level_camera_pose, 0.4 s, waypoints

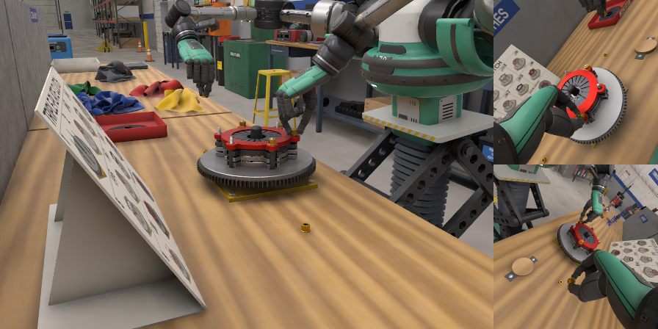R -115 181 1128, 0 100 -1, 55 -1 -83, 1, tips 15 36 124, 16 59 126, 6 46 62, -10 43 56, -22 42 51. L 102 221 877, 2 100 1, 100 -1 -9, 0, tips 17 -37 124, 15 -60 126, 6 -44 66, -10 -40 58, -21 -40 53. Base. Camera 342, 0 32 95, 100 1 0
R471545532500600499555499417001t500500500i500500500m500500500r500500500l500500500 L525555469502600501600499491000t500500500i500500500m500500500r500500500l500500500 B500500500

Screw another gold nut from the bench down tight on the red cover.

R475545536500600499577499436000t501516495i502484494 L525555469501600501578500438000t498490496i502516495m500499496r499498498l500499498
